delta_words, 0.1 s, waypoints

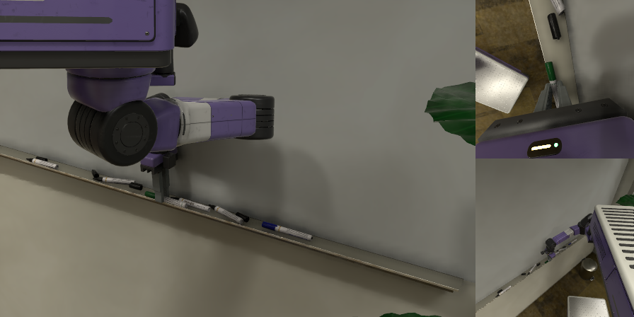R -185 672 1504, 5 99 9, 49 -10 86, 15. Camera 1548, 2 34 94, 100 -4 0

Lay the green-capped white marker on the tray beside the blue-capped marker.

R right 1 up 17 away 2 tipaway 1 close 14
